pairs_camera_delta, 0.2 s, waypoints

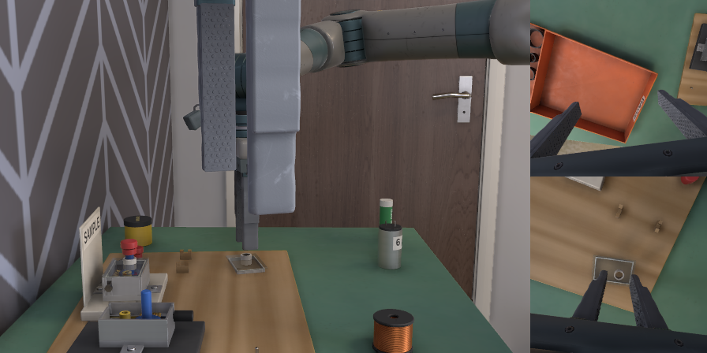R -30 99 1027, 0 99 17, -25 -17 95, 38. L -15 -4 405, 0 98 18, -27 -17 95, 128. Base. Camera 338, 0 -98 -18

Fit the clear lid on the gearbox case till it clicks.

R: position x=+0 y=+2 z=+1 rotation rx=+0.1 ry=+0.0 rz=+0.0 | L: position x=+0 y=+0 z=+0 rotation rx=+0.1 ry=+0.0 rz=+0.0 | base forward=+0 left=+0 turn_left=+0.0
